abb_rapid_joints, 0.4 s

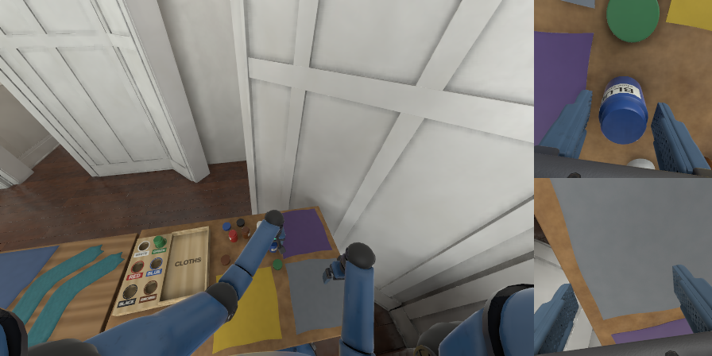R joints 16 -14 128 0 -113 -16, 335 -287 114, 0 0 -100, 0 100 0, 94. L joints -32 23 70 0 -93 39, 513 -46 43, 0 0 -100, -13 99 0, 60. Torso joints 725. Base. Camera 132 -3 875, 71 -3 -71, -4 -100 0
T_ROB_R: MoveAbsJ [16.4,-14.4,127.8,0.2,-112.6,-16.4], vmax, fine, tool0;
T_ROB_R: g_MoveTo 94.0;
T_ROB_L: MoveAbsJ [-31.9,23.0,70.4,-0.5,-92.6,39.2], vmax, fine, tool0;
T_ROB_L: g_MoveTo 60.1;
Set_torso [724.9];
Set_base [0.0,0.0,0.0];

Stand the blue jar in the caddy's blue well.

T_ROB_L: MoveAbsJ [-31.8,22.9,70.4,-0.4,-92.6,39.2], vmax, fine, tool0;
T_ROB_L: g_MoveTo 54.1;
Set_base [0.0,-0.1,0.0];
